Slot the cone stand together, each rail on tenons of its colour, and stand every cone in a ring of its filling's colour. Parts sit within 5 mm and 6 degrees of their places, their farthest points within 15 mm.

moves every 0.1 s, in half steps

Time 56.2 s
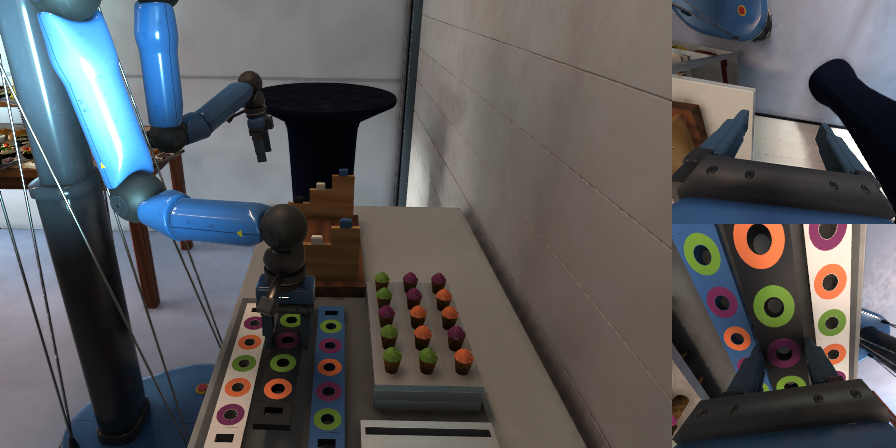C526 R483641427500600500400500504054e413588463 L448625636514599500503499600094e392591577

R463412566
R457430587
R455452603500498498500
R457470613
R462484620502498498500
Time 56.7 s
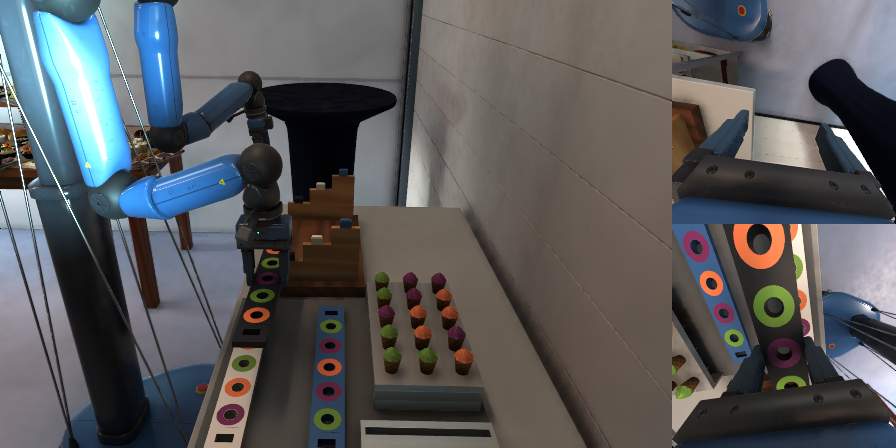C526 R472626454501600499400501503054e398591472 L448625636515599500503500600094e392591577

R468492623502498496500
R476496624502498496500
R486496625
R494496626504498501500
R504496628
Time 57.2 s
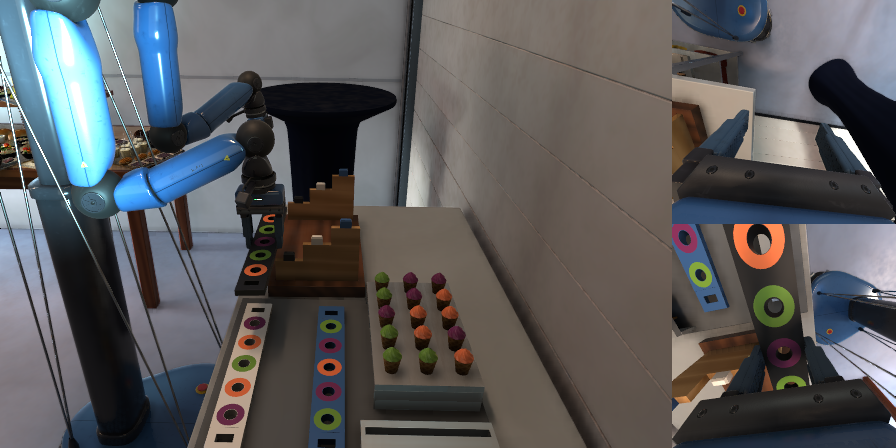C526 R467625488503600500400503502054e390591473 L448625636515599500503499600094e392591577

R512496629504498501500
R520496628
R526498624502498500500
R535500623502498502500
R538502614502498502500
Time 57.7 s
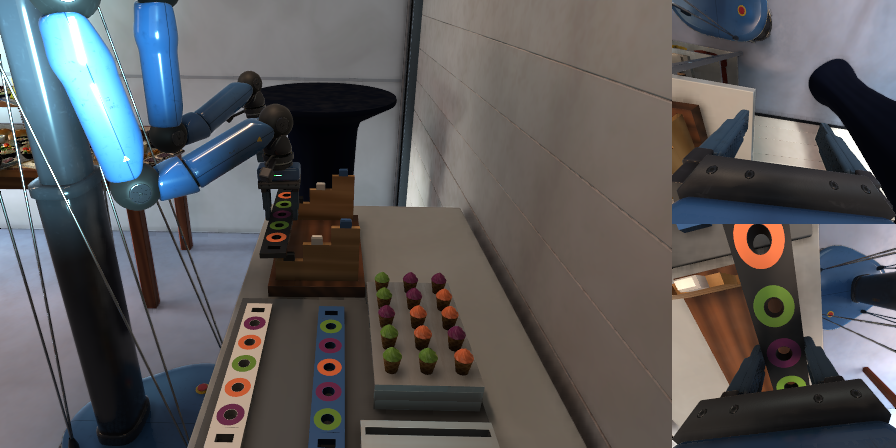C526 R473624518502600501400502501054e405590480 L448625636515599500503499600094e392591577

R536504595499498504500
R526512568499500504500
R515526538500500502500
R506530515
R502520502
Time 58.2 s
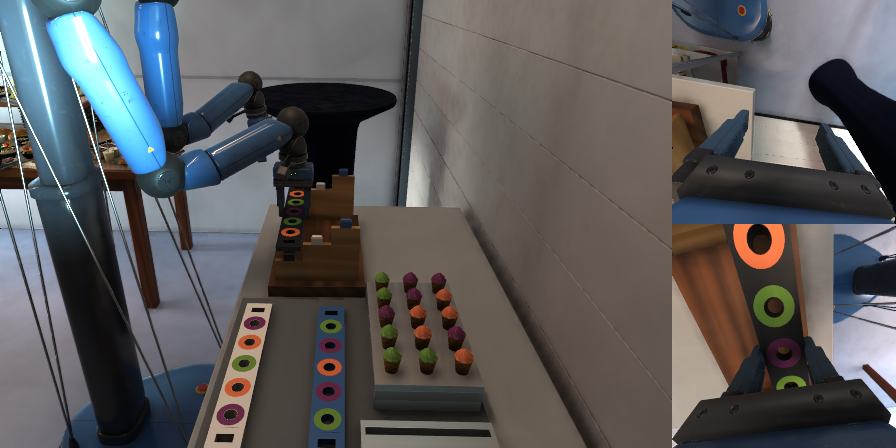C526 R479630534500600500400500500054e415587489 L448625637514599500503500600094e392591577

R500510500
hold
hold
hold
hold
